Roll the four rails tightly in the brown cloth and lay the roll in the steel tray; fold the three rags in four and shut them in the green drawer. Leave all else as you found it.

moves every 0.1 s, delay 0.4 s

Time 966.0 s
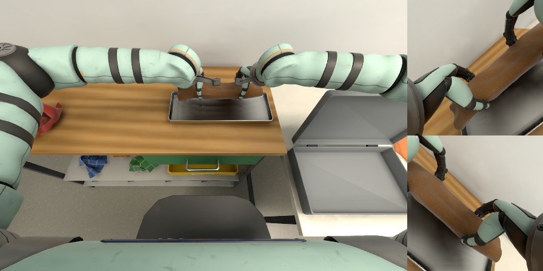C562 R529603347486599502494498600053t513507605i518573605m503573605e604547290 L496603347514599502495502400052t513493605i518428605m504428605e416549304 E500555

R489500507 L488500508e495502498
R489500507 L489500507e495502498
R489500508 L489500507e496502498
R489501508 L488501508e496502498
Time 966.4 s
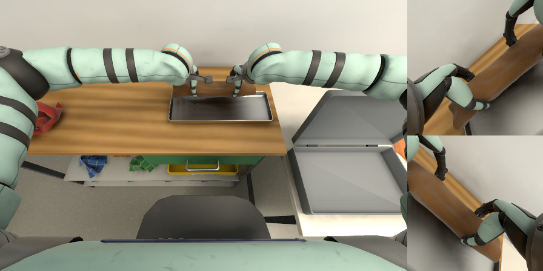C562 R524605351486599502494498600053t513507605i518573605m503573605e599549293 L491605351514599502495503400052t513493605i518428605m504428605e414549303 E500555

R489500507 L489500508e496502498
R491499506 L491499506e498502499
R493498504 L493498504e498501499
R495498503 L494498504e500501500
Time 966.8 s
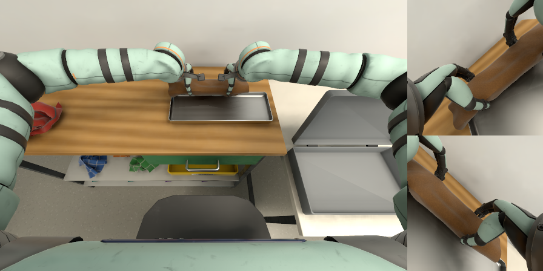C562 R520607355486599502494498600053t513507605i518573605m503573605e594551297 L486607356514599502495503400052t513493605i518428605m504428605e411550302 E500555

R495497503 L495497503
L497497501
R499497499
hold
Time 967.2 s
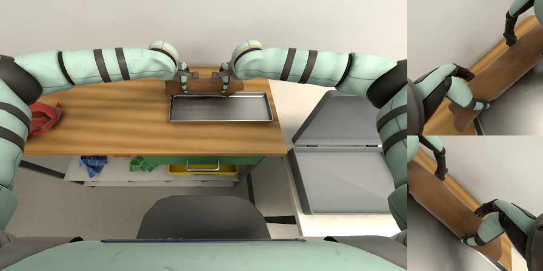C562 R516608359486599502494498600053t513507605i518573605m503573605e589552299 L482608359514599502495502400052t513493605i518428605m504428605e409551301 E500555

L500496498
hold
hold
R501496498 L500496498
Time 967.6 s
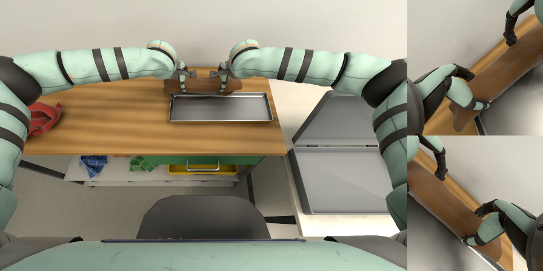C562 R515608360486599502494497600053t513507605i518573605m503573605e588553299 L481608360514599502495503400052t513493605i518428605m504428605e409551300 E500555

L501496498
hold
L500496498
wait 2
B500502500
B500508500
B500519500
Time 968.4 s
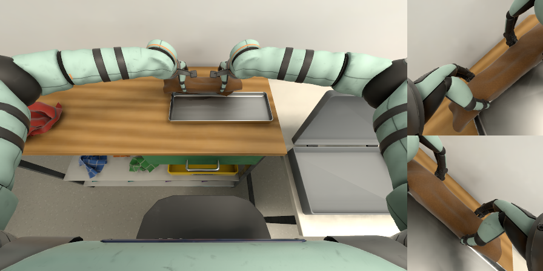C562 R515608360486599502494497600053t513507605i518573605m503573605e588553299 L482608360514599502495503400052t513493605i518428605m504428605e409551300 E500555

B500530500
B500541500
B500550500
B500556500
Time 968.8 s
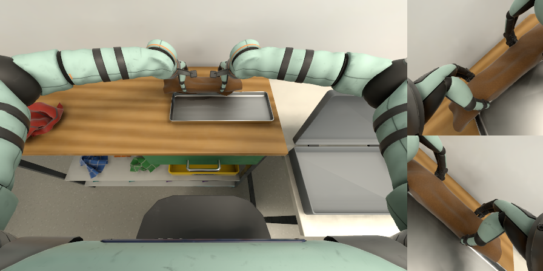C562 R515608360485599502494497600053t513507605i518573605m503573605e587553299 L481608360514599502495503400052t513493605i518428605m504428605e408551300 E500555

B500561500
B500564500
B500565501
B500563501
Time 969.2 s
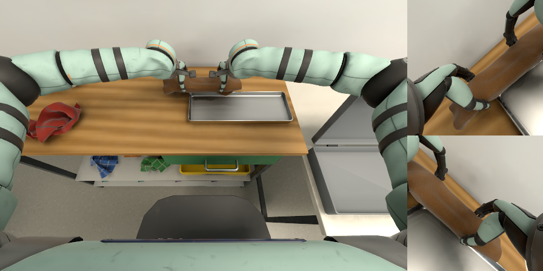C562 R515608360486599502494497600053t513507605i518573605m503573605e587553299 L481608360514599502496503400052t513493605i518428605m504428605e408551300 E500555

B500560500
B500555500
B500548500
B500539500
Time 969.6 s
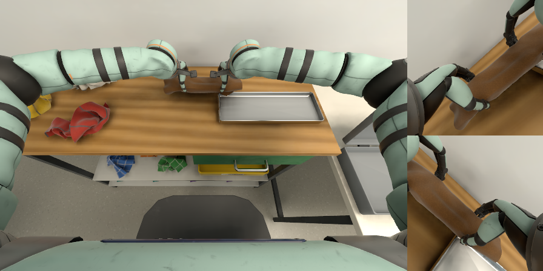C562 R515608360486599502494497600053t513507605i518573605m503573605e588553299 L482608360514599502495503400052t513493605i518428605m504428605e409551300 E500555

B500529500
B500518500
hold
hold
